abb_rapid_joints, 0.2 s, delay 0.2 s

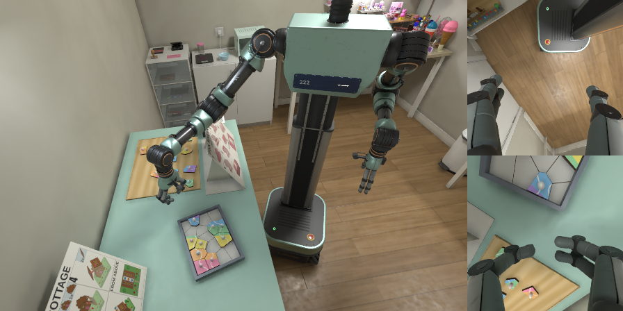R joints 22 36 65 33 -91 10, 498 -520 116, 0 0 -100, 91 -41 0, 26, tips 0 -23 130, 12 21 131, -12 21 131. L joints -47 6 135 6 -88 1, 172 242 85, 0 -3 -100, -100 7 0, 126, tips 0 75 145, 12 -74 147, -12 -74 147. Torso joints 869. Base. Camera 1005 -65 930, -68 -24 -69, -29 96 -5
T_ROB_R: MoveAbsJ [21.9,35.8,65.2,32.8,-91.3,9.8], vmax, fine, tool0;
T_ROB_R: g_MoveTo 26.5;
T_ROB_R: Set_thumb [0.0,-22.7,129.9];
T_ROB_R: Set_index [11.5,20.8,130.9];
T_ROB_R: Set_middle [-11.5,21.0,130.6];
T_ROB_L: MoveAbsJ [-46.7,6.5,135.2,6.4,-88.3,0.7], vmax, fine, tool0;
T_ROB_L: g_MoveTo 126.1;
T_ROB_L: Set_thumb [0.0,75.1,145.4];
T_ROB_L: Set_index [11.5,-74.1,146.5];
T_ROB_L: Set_middle [-11.5,-74.1,146.5];
Set_torso [869.4];
Set_base [0.0,0.0,0.0];

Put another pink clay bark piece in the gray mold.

T_ROB_R: MoveAbsJ [1.4,52.6,71.7,53.5,-80.4,0.6], vmax, fine, tool0;
T_ROB_R: g_MoveTo 26.7;
T_ROB_R: Set_thumb [0.0,-22.6,129.9];
T_ROB_R: Set_index [11.5,21.6,130.8];
T_ROB_R: Set_middle [-11.5,20.6,130.5];
T_ROB_L: MoveAbsJ [-46.6,6.4,135.1,6.3,-88.4,0.6], vmax, fine, tool0;
